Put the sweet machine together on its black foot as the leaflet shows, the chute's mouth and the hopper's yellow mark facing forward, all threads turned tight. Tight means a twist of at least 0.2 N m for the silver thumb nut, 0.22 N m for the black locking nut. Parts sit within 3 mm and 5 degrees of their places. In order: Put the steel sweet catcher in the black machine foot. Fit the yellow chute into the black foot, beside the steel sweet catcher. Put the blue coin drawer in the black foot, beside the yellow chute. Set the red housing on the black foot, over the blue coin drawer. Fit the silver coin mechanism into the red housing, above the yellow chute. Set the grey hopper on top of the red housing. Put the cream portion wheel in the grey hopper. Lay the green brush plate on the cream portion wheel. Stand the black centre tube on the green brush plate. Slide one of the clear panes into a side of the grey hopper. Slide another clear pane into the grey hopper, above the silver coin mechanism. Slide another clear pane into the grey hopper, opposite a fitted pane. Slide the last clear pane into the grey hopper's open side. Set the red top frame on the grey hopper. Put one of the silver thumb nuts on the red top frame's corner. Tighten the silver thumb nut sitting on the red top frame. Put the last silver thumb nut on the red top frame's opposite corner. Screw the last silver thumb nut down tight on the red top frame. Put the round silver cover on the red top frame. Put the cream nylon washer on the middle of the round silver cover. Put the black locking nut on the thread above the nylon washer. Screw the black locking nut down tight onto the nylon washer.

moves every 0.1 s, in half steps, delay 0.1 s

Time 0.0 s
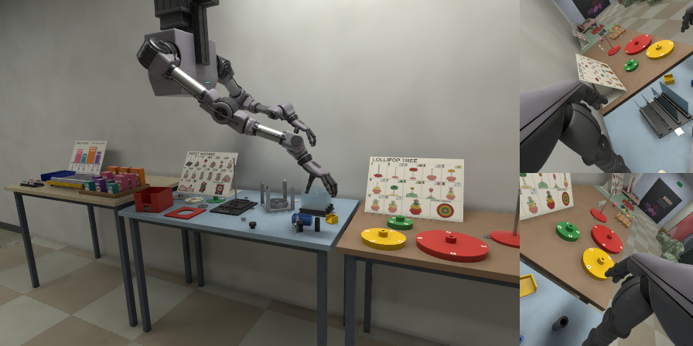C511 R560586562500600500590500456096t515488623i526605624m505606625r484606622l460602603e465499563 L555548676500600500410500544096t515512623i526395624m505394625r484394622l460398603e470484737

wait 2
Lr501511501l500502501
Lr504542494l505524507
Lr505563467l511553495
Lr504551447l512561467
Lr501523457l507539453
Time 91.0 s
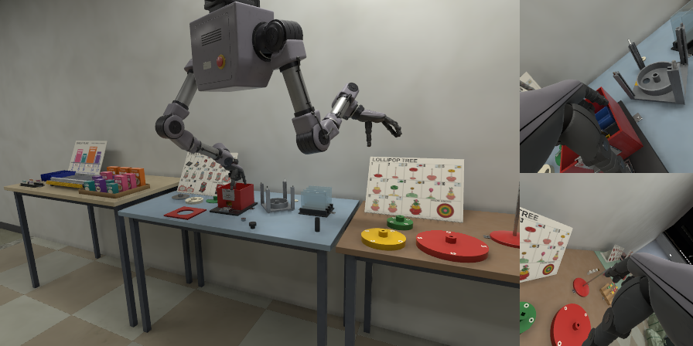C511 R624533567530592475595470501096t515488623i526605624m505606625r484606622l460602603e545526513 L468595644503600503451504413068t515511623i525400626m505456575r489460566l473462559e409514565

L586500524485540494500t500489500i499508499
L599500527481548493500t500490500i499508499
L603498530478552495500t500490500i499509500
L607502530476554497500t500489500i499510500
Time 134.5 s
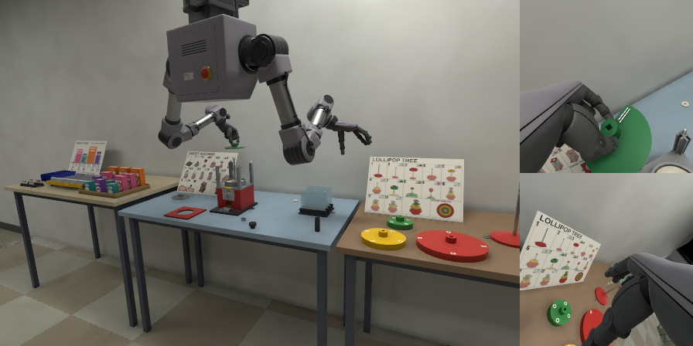C511 R601543587534592481593469518096t515488623i526605624m505606625r484606622l460602603e533536519 L463546687519598488445500417011t514473624i522437625m505455563r488458556l472461551e392528615

L500526391498526500500
L484528405498518500500
L483524429498512500500
L488516454498508498500t505480494r500499499l500499500
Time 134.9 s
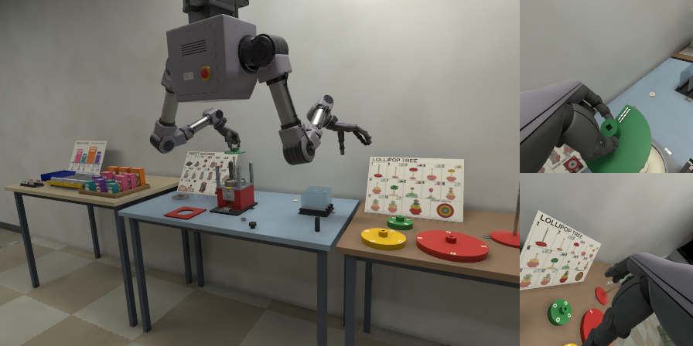C511 R601543587534592481593470518096t515488623i526605624m505606625r484606622l460602603e533536519 L461551670517598486436500423011t514473624i522437625m505455563r488458556l472461551e385530601

L494506481
hold
L502500500
hold
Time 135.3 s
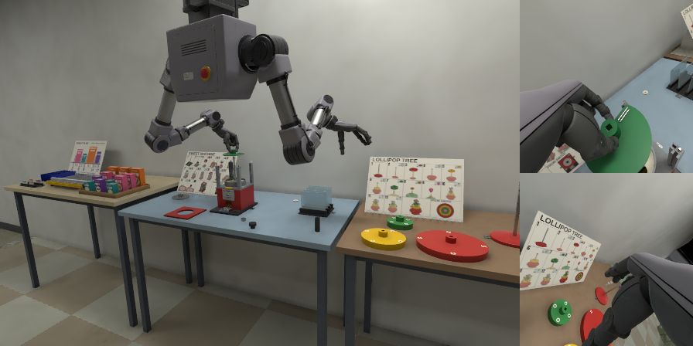C511 R601543587534592481593470518096t515488623i526605624m505606625r484606622l460602603e533536519 L460551668518597485434500425011t515473624i522437625m505455563r488457555l472460551e382529600

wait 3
L500502500
L500506500498496502500
L500510498498494502500
L502512498498494502500
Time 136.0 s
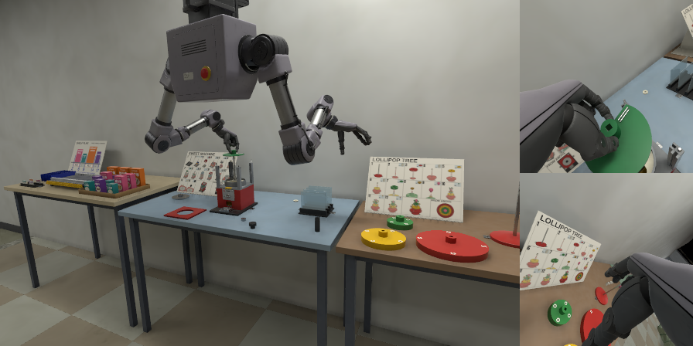C511 R601543587534592481593470518096t515488623i526605624m505606625r484606622l460602603e533536519 L460552668517597484436499423011t515473624i522437625m505455563r488457555l472460551e384530599

L500512500
L500512500
L498512500
L498510500
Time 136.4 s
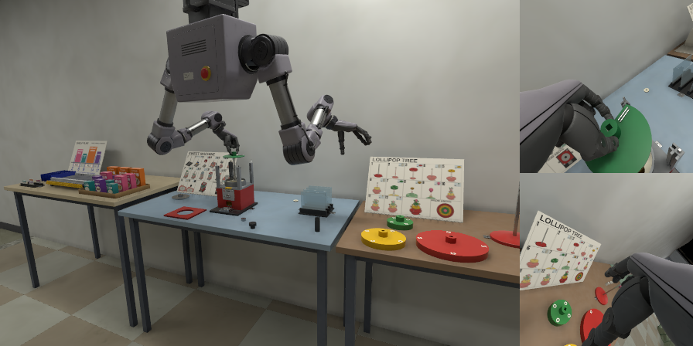C511 R601543587534592481593470518096t515488623i526605624m505606625r484606622l460602603e533536519 L460555667517597484437498422011t515473624i522437625m505455563r488457555l472460551e386531597

L500510500
L500510500
L500512500
L500512502
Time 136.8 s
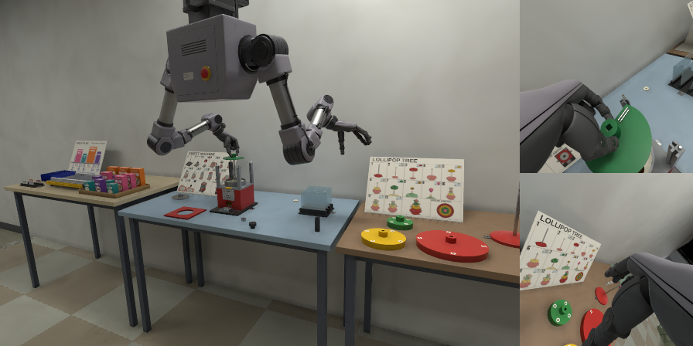C511 R601543587534592481593470518096t515488623i526605624m505606625r484606622l460602603e533536519 L460558667517597484437498422011t515473624i522437625m505455563r488457555l472460551e386531596

L500510500
L500510500
L500510500
L500510500
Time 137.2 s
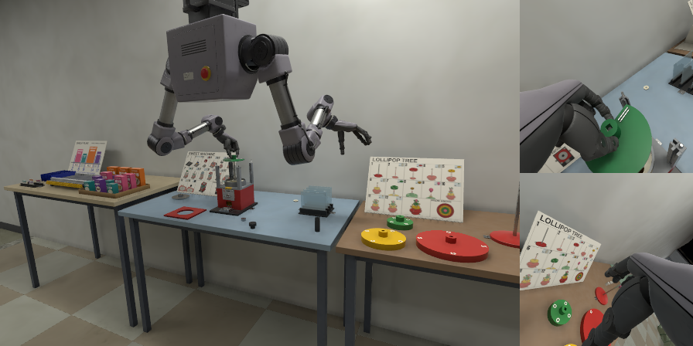C511 R601543587534592481593470518096t515488623i526605624m505606625r484606622l460602603e533536519 L460560667517597484437498422011t515473624i522437625m505455563r488457555l472460551e387532595

L500510500
L500512500
L500512500
L500512500
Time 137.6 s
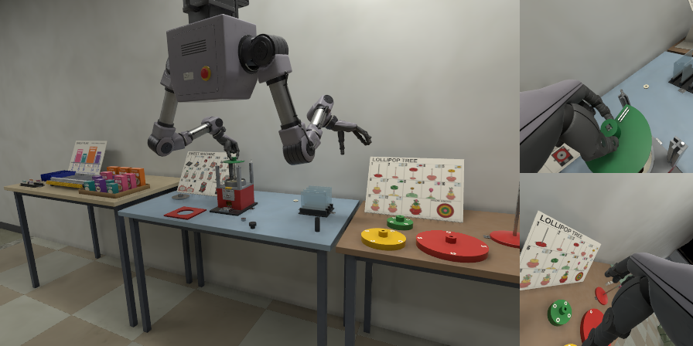C511 R601543587534592481593470518096t515488623i526605624m505606625r484606622l460602603e533536519 L460562667517597484437498422011t515473624i522437625m505455563r488457555l472460551e388532594

L500510500t505480494
L500510500
L500510500
L500512500
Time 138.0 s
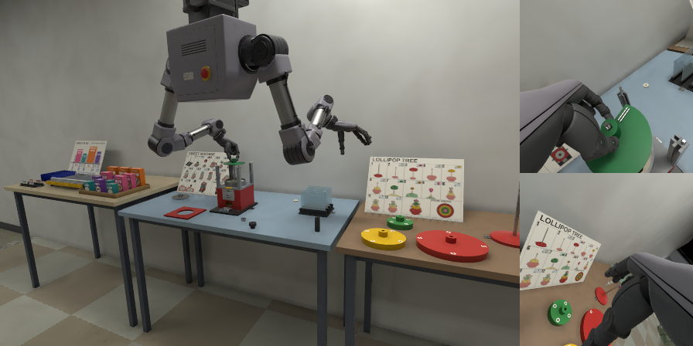C511 R601543587534592481593470518096t515488623i526605624m505606625r484606622l460602603e533536519 L460564667517597484437498422011t515473624i522437625m505455563r488457555l472460551e388533593

L500512500
L500510500
L500508500
hold
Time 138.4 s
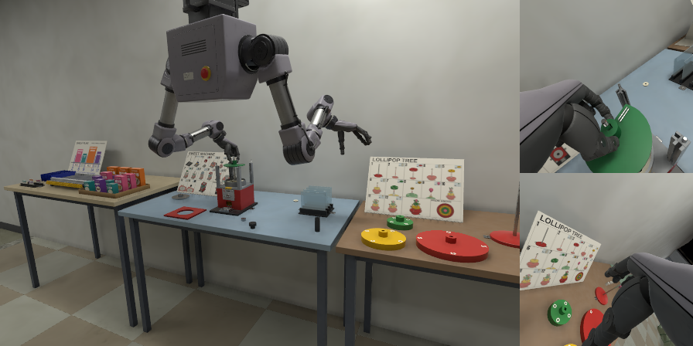C511 R601543587534592481593470518096t515488623i526605624m505606625r484606622l460602603e533536519 L460567667517597484437498422011t515473624i522437625m505455563r488457555l472460551e389533592

hold
hold
L500526500
L500552500
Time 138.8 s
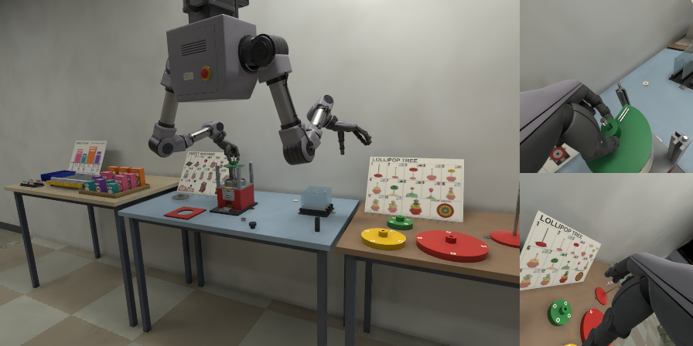C511 R601543587534592481593470518096t515488623i526605624m505606625r484606622l460602603e533536519 L460571667517597484437498422011t515473624i522437625m505455563r488457555l472460551e390533591

L500566498
L500566500
L500562500
L500554500
